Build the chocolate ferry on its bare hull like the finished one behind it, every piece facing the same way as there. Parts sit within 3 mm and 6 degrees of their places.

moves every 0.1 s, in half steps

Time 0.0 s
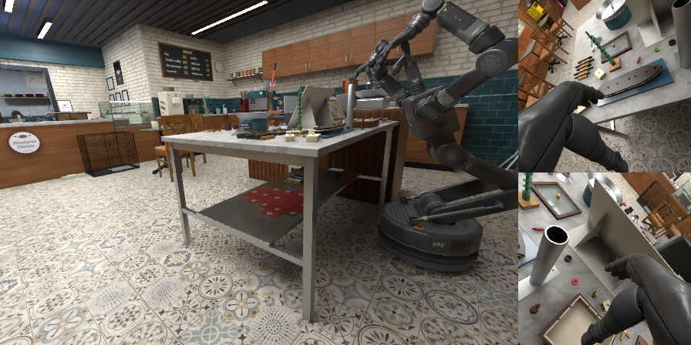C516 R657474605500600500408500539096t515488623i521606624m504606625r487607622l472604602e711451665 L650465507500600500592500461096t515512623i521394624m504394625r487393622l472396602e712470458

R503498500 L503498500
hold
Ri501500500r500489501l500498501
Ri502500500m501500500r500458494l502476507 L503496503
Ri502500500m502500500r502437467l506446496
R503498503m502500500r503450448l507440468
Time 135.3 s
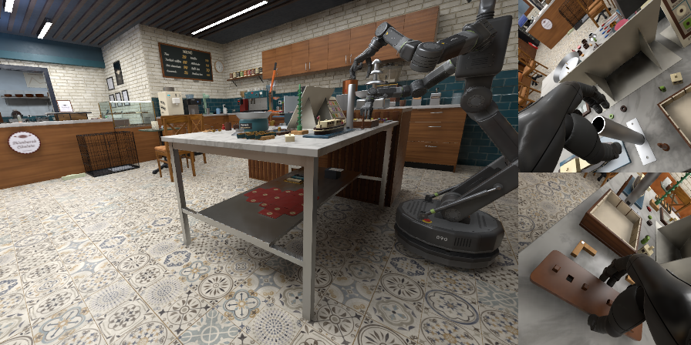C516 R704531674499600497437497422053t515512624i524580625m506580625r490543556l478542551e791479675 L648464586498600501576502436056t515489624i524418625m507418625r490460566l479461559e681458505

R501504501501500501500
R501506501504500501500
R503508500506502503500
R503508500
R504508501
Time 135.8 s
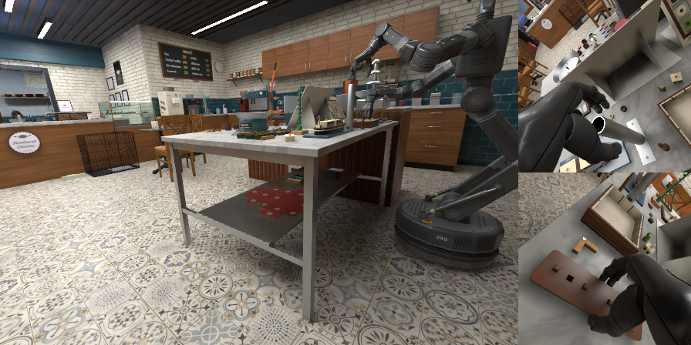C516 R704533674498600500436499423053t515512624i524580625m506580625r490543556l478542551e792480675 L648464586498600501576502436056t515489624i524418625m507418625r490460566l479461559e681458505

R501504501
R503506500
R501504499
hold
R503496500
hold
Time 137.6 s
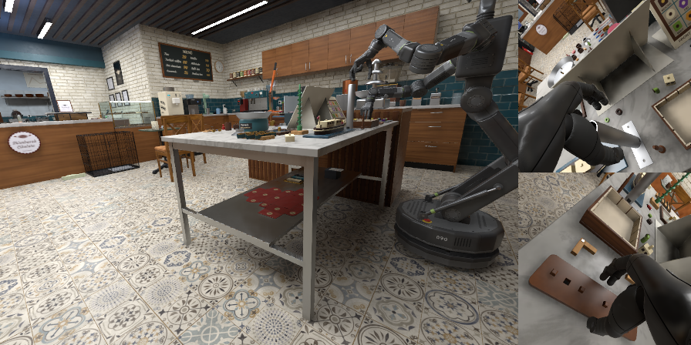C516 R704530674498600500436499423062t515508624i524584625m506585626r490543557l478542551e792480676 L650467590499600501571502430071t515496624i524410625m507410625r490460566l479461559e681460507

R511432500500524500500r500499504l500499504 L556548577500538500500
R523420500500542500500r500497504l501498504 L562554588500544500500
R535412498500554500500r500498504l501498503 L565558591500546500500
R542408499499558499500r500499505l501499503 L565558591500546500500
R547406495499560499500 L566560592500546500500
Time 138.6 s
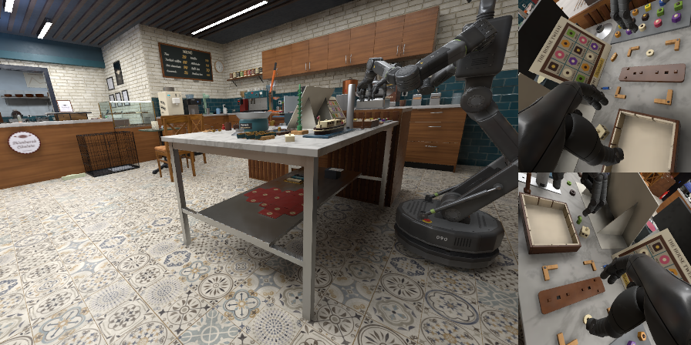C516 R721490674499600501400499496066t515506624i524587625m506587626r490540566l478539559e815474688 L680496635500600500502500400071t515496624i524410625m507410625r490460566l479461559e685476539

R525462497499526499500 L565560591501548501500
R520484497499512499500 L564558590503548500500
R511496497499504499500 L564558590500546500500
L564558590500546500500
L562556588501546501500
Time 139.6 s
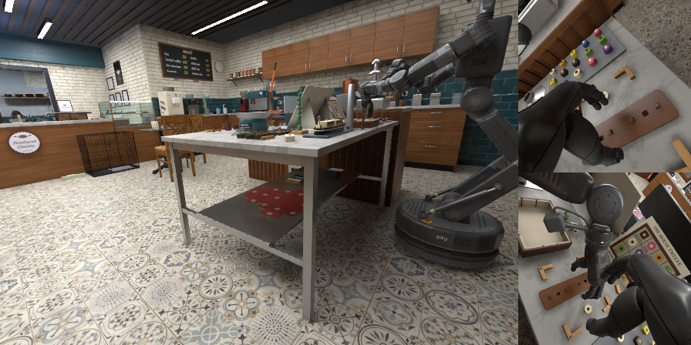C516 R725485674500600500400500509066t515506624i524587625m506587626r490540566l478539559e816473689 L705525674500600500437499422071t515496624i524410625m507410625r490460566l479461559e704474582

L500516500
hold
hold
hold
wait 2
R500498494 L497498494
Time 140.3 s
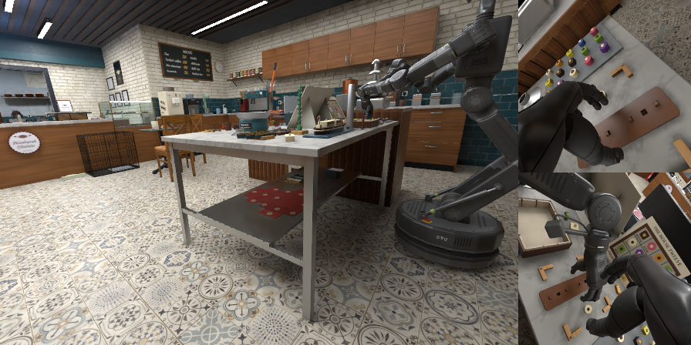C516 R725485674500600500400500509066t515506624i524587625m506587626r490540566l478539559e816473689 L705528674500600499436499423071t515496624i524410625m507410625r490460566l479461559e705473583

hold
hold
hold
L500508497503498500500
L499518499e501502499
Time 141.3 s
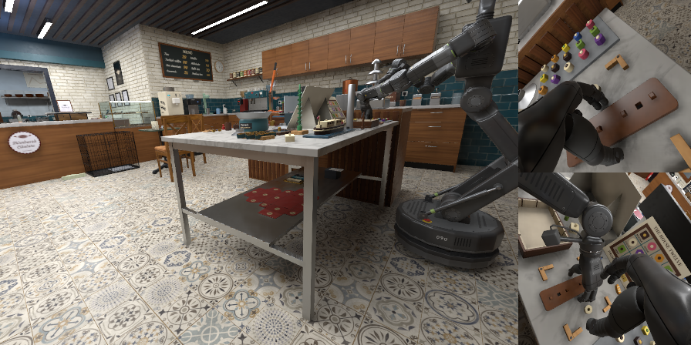C516 R725485674500600500400500509066t515506624i524587625m506587626r490540566l478539559e816473689 L704535674500600500436500423071t515496624i524410625m507410625r490460566l479461559e704473584

L500502497
Lm499500500
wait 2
L500500497t500495500i500506500m500505500
hold
Lt500495500i500506500m500505500
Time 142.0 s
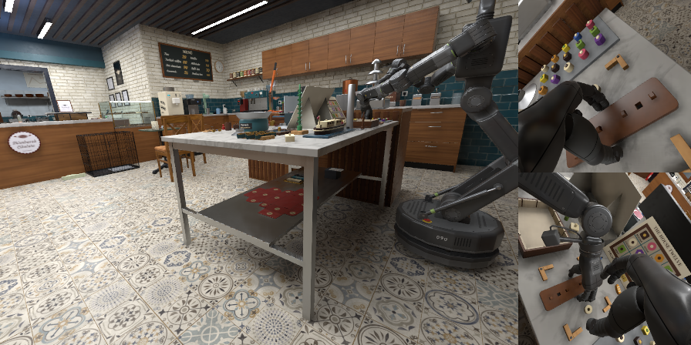C516 R725485674500600500400500509066t515506624i524587625m506587626r490540566l478539559e816473689 L704535674500600501436500423064t515493624i524416625m506413625r490460566l479461559e704473584

Lt500495500i500506500m500505500
Lt500495500i500506500m500505500
Lt500495500i500501500m500505500
Lt500495500i500499500m500505500
Lt500500501m500505500
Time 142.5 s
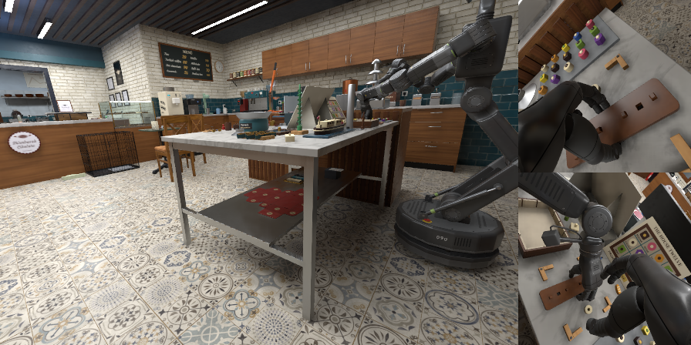C516 R725485674500600500400500509066t515506624i524587625m506587626r490540566l478539559e816473689 L704535674500600500436500423056t515490624i524418625m506419625r490460566l479461559e704473584

Lt500501500m500505500
Lt500496500i500502500m500501500
Lt500491499i499504500m500502499r500500498l500500499
Lt501486499i499506500m500503499r500500497l501500497
Lm500504499
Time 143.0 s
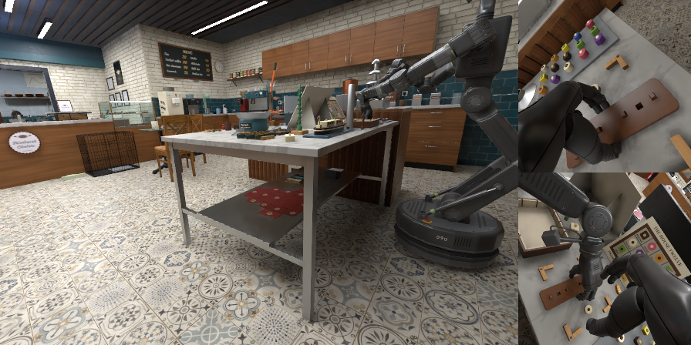C516 R725485674500600500400500509066t515506624i524587625m506587626r490540566l478539559e816473689 L704535674500600500436500423054t515488624i524419625m506419625r490460563l479461557e704473584

Lt501487499i500507500m500506499r500500497l501499497
Lr500500497
Ll500500498
Lr499500497l500500498
L501498496
L501490496t500488499r500499497l500499498
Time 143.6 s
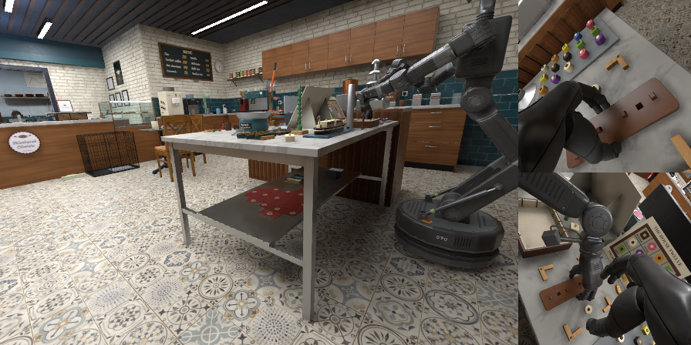C516 R725485674500600500400500509066t515506624i524587625m506587626r490540566l478539559e816473689 L704535674500600501437500423053t515488624i524420626m507420625r490460559l479460554e704473584

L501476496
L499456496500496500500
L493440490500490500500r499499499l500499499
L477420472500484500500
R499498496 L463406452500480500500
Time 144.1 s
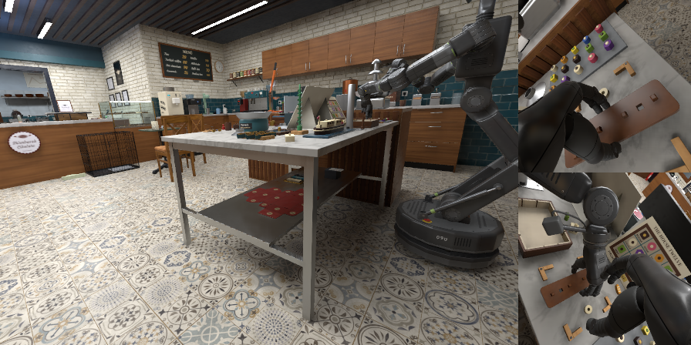C516 R725485674500600500400500509066t515506624i524587625m506587626r490540566l478539559e816473689 L703524672500600500441500419053t515488624i524420626m507420625r490458557l478459552e698471578

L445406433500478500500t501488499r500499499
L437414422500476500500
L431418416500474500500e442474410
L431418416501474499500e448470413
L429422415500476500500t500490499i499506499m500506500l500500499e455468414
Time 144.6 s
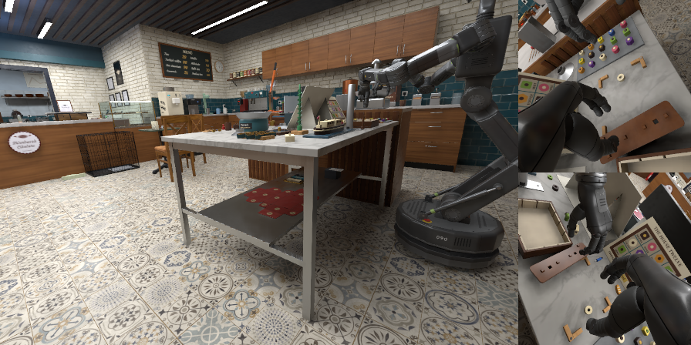C516 R724485674500600500400500509066t515506624i524587625m506587626r490540566l478539559e816473688 L688502654499600501460501408038t516478624i524426625m506425624r490458556l478458551e683466556

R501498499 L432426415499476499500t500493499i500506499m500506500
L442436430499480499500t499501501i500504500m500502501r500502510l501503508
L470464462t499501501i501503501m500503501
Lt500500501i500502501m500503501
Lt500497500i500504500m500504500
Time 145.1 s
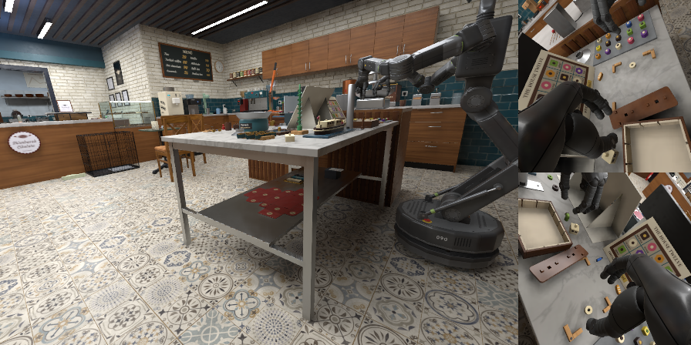C516 R724485673500600500400500509066t515506624i524587625m506587626r490540566l478539559e816473689 L677491640500600501472501404028t515474624i524432626m506431625r490460565l479461559e678461543

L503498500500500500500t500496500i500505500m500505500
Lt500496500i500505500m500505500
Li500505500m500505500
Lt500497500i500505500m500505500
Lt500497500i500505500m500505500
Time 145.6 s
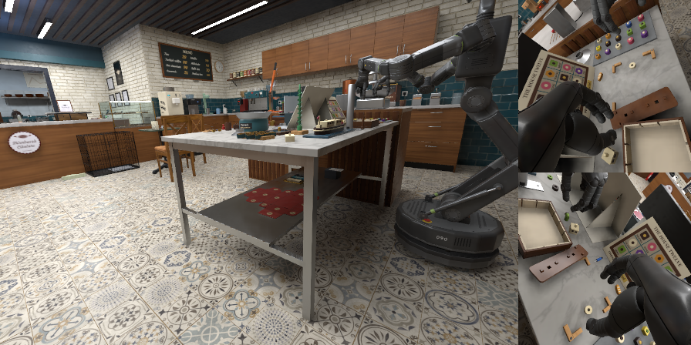C516 R724485673500600500400500509066t515506624i524587625m506587626r490540566l478539559e816473689 L677491640500600501472501404015t515469624i524439626m506438625r490460566l479461559e678461543

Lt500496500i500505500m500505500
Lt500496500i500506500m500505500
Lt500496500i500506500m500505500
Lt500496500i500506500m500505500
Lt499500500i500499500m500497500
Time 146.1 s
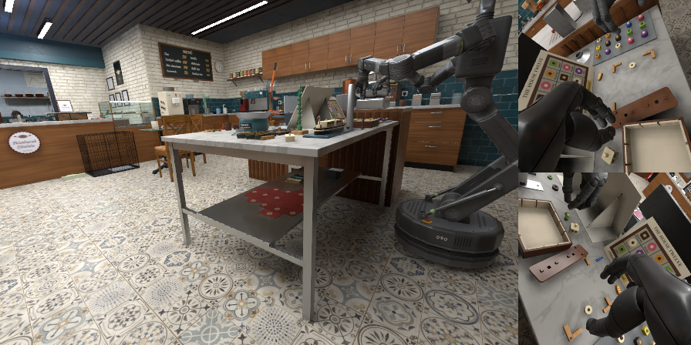C516 R724485674500600500400500509066t515506624i524587625m506587626r490540566l478539559e816473689 L677491640500600500472500404001t515463624i524448626m506446625r490460566l479461559e678461543

L497504506503498500500t500507500i500486501m500490500
L495514514504496499500t500513500i500485500m500484500
L488532530507490498500t500517500i500481499m500483500
L481548543511486497500t500518500i500482498m500482500
L474564558514482497500t500518500i500481499m500482500
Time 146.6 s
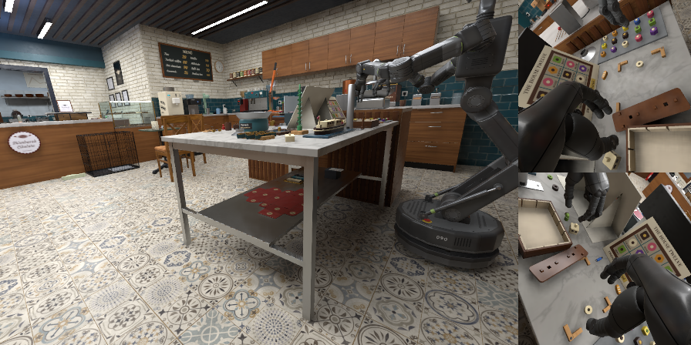C516 R724485674500600500400500509066t515506624i524587625m506587626r490540566l478539559e816473689 L674497646501600505478505403040t515481624i524427626m507425625r490459566l479461559e680465546

L471574570517478497500t500518500i500481499m500483500
L470578574520478497500t500513500i500486500m500487500
L473576571521478498500t500508500
L477568558517480500500
L482560544514482500500
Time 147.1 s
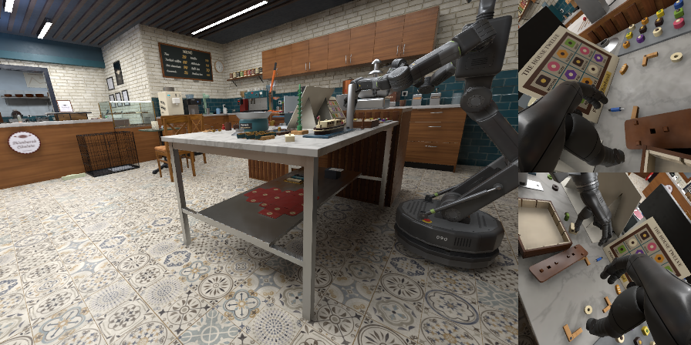C516 R724485674500600500400500509066t515506624i524587625m506587626r490540566l478539559e816473689 L667515663502598520495520402078t515500624i524407626m507407625r490459566l479461559e687474557

L488546524510488501500
L495532511
L499516504
L500504500
hold
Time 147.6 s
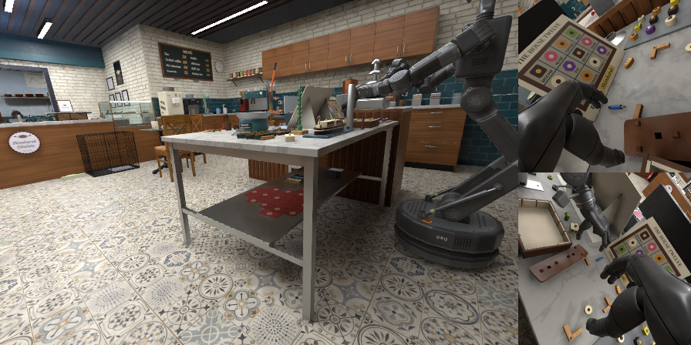C516 R724485674500600500400500509066t515506624i524587625m506587626r490540566l478539559e816473689 L665523667500597524500524403078t515500625i524407626m507407625r490459566l479461559e691477560

hold
L497510494501500501500
L497522492
L497534492
L499534496
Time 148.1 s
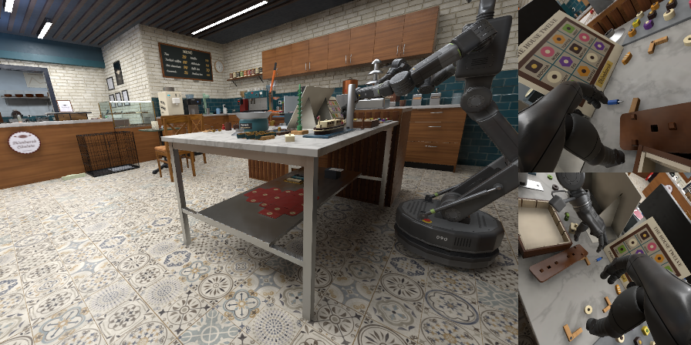C516 R724485674500600500400500509066t515506624i524587625m506587626r490540566l478539559e816473689 L664528666500597524500524403078t515500625i524407626m507407625r490459566l479461559e692479560

L500530497
L503520500
L507508504
L511502508
L514500511
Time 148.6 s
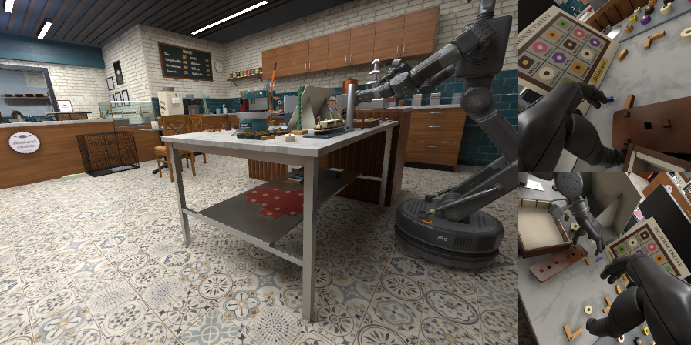C516 R724485674500600500400500509066t515506624i524587625m506587626r490540566l478539559e816473689 L665532668499597524500524403079t514501624i524407626m507407625r490459566l479461559e694480562

L513500513t501499500
L513500513
L516500513t502497500
L517498514
L517498514t503496501
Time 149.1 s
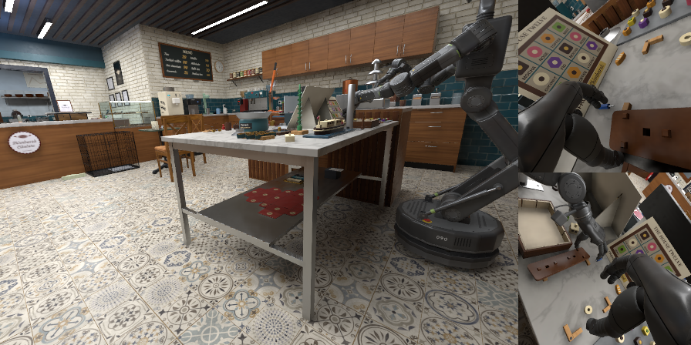C516 R724485674500600500400500509066t515506624i524587625m506587626r490540566l478539559e816473689 L669532671500597524500524403079t514500624i524407626m507407625r490459566l479461559e695480565

L516498513
L514498511
L514496511
L513496513e502494510
L513496513t502499500
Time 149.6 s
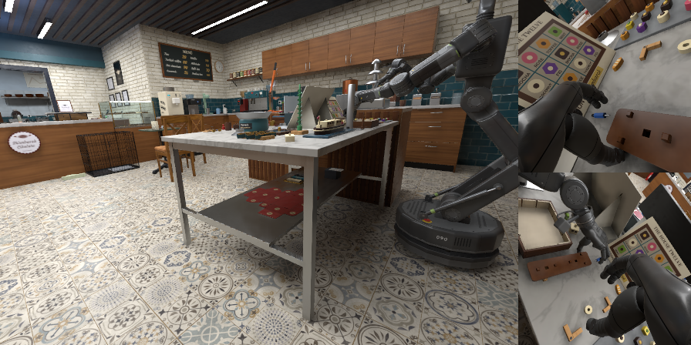C516 R724485674500600500400500509066t515506624i524587625m506587626r490540566l478539559e816473689 L672532675500597524500524403077t516498625i524407626m507407625r490459566l479461559e696480567

L511496511t501500500
L510496507t500501500
hold
Lt499501500
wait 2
L500496494t500497500i500504500m500505500
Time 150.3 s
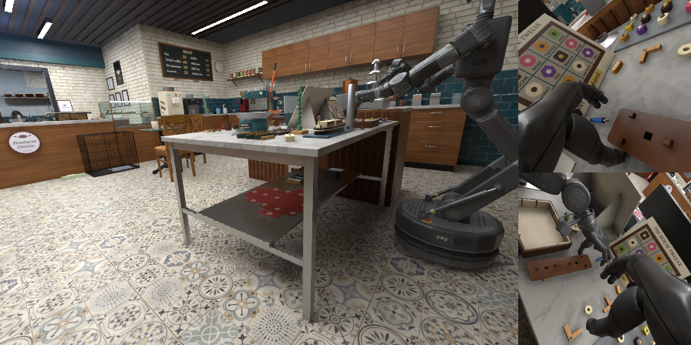C516 R724485674500600500400500509066t515506624i524587625m506587626r490540566l478539559e816473689 L673531676500597524500524403078t515500625i524407626m507407625r490459566l479461559e697479569

L498492493
L496484493t500497500i500504500
L499474496i500501500
L500464497499504501500t500494500i500503500m500503500r500500498l500499499
L504460496497512500500t500501500i499500500m500501500r500501500l500500501
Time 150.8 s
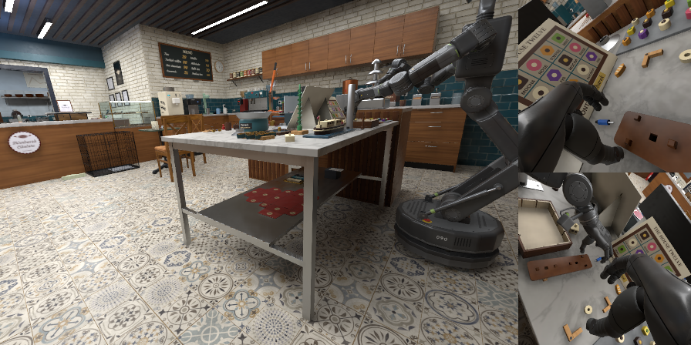C516 R724485674500600500400500509066t515506624i524587625m506587626r490540566l478539559e816473689 L673526676500597524499524403067t515494625i524412626m507413625r490459565l479461559e695478567

L513460487493524502500t500497500i500503500m500502500r500501500l500499500
L525466477489536500500t500501500i500499500m500498500r500500501l500500501
L535478470487546502500
L540490464486548503500
L546498461486548503500
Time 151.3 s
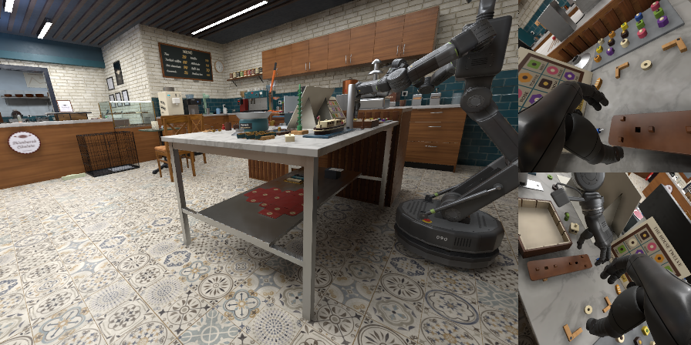C516 R724485674500600500400500509066t515506624i524587625m506587626r490540566l478539559e816473689 L680521669504599513466514407068t515495625i524411626m507411625r490460566l478461560e693474568

L546500461486548506500
L546502461487548507500
L545502465487546507500
L539502468489540506500
L531504474492532506500
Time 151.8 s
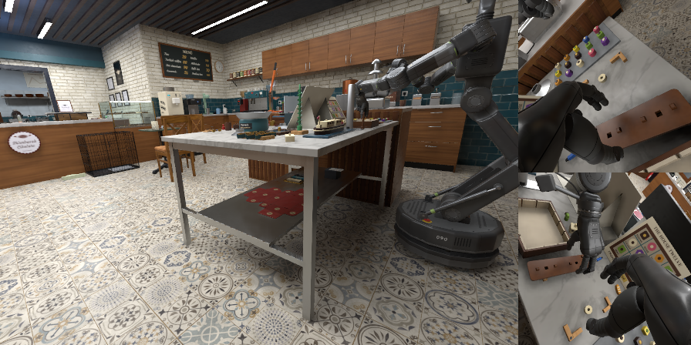C516 R725485674500600500400500509066t515506624i524587625m506587626r490540566l478539559e816473689 L691522661501600502433502426068t515495625i524411626m507411625r490460566l478461560e693472570

L522510480496522504500
L517514486499512501500
L508510491
L503504494
L500500497500500500500
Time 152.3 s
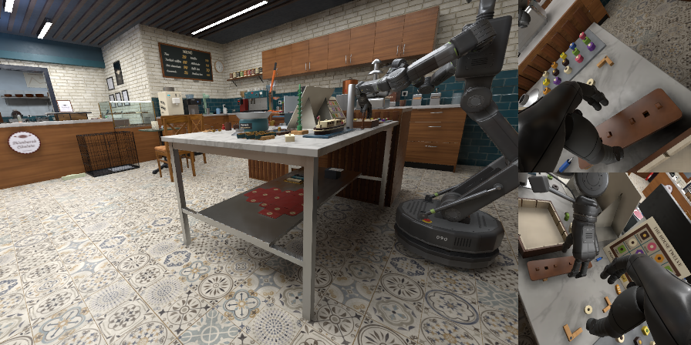C516 R724485674500600500400500509066t515506624i524587625m506587626r490540566l478539559e816473689 L694525659500600500428500431068t515495625i524411626m507411625r490460566l478461560e693473570

hold
hold
L499508496499500501500
L496520493
L497532494
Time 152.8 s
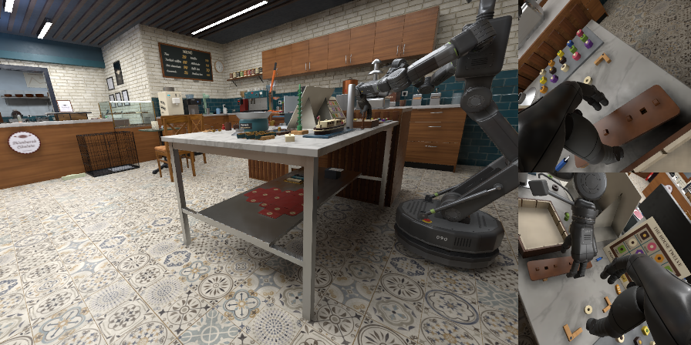C516 R725485674500600500400500509066t515506624i524587625m506587626r490540566l478539559e816473689 L693528658500600499427499431068t515495625i524411626m507411625r490460566l478461560e694473570

L499534496e507504507
L500528497
L500518497
L501508499
hold
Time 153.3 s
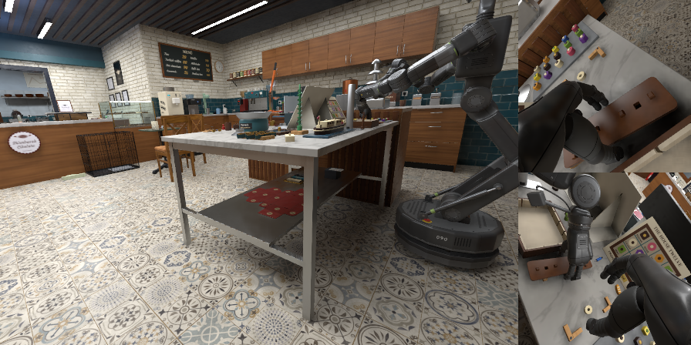C516 R724485674500600500400500509066t515506624i524587625m506587626r490540566l478539559e816473689 L693533658500600500427499431068t515495625i524411626m507411625r490460566l478461560e695474571

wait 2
Lt500497500i500504500m500505500
hold
Lt500497500i500504500m500505500
Lt499497500i500505500m500505500
Lt499497500i500505500m500505500
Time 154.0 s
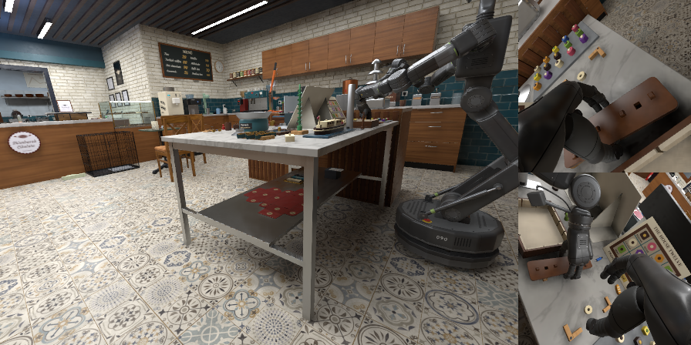C516 R725485674500600500400500509066t515506624i524587625m506587626r490540566l478539559e816473689 L693533658500600500427499431060t515491625i524417626m507417626r490460566l478461560e695474571

Lt500497500i500505500m500505500
Lt500497500i500505500m500499500
Lt500499500i500501500m500501500
Lt500494500i500502500m500503499r500500499l501500499
Lt501490499i499504499m500506498r500500497l501500497
Lt501489499i499505499
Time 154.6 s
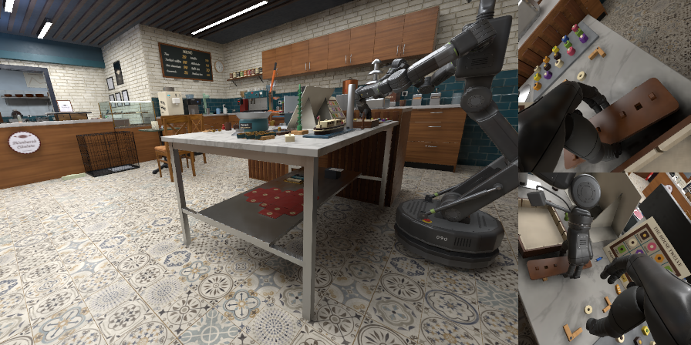C516 R724485674500600500400500509066t515506624i524587625m506587626r490540566l478539559e816473689 L693533658499600500427499431054t515489625i524420625m507420625r490460564l479461558e695474571

Lt501488499i499506499m500507499r500500497l501500497
Li500506500r500500497l501500497
hold
Lt500488499r500500497l500500498
hold
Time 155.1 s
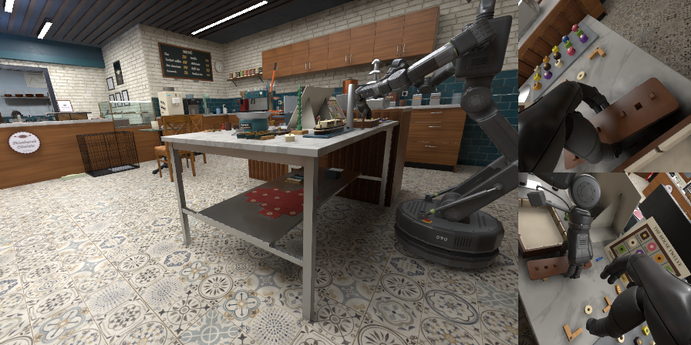C516 R724485674500600500400500509066t515506624i524587625m506587626r490540566l478539559e816473689 L693533658500600500427499431053t515489625i524421626m507421625r490460560l479461554e695474571

L500488497r500499497l500500498
L500474497
L500456497
L499440496500498500500r500499499l500499499
L486418486500488500500
